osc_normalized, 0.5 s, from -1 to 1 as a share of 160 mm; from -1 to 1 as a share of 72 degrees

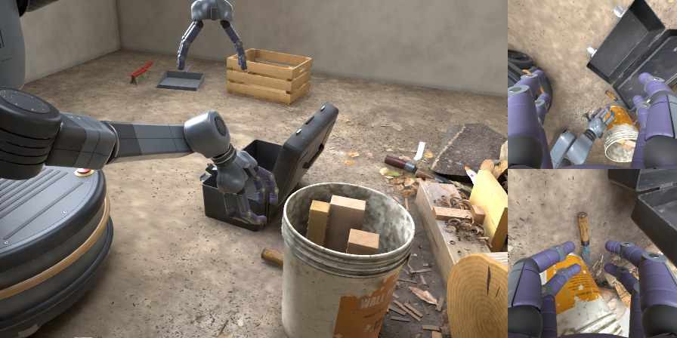R 634 263 198, 43 29 -85, 18 90 40, 50, tips 22 -38 176, 22 31 175, -22 31 175, -22 -31 175. L 405 496 494, 0 0 -100, 88 47 0, 151, tips 22 88 176, 22 -88 176, -22 -88 176, -22 88 176. Camera 871 -640 814, -24 85 -47, 95 30 4

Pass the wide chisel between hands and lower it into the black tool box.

[0.025, 0.037, -0.162, 0.006, -0.004, 0.000, 0.26, 0.000, 0.002, -0.003, 0.000, 0.004, -0.002, 0.000, 0.004, -0.002, 0.000, -0.004, -0.002, 0.004, 0.000, -0.001, 0.001, -0.001, 0.068, -1.00, 0.000, 0.000, 0.000, 0.000, 0.000, 0.000, 0.000, 0.000, 0.000, 0.000, 0.000, 0.000]
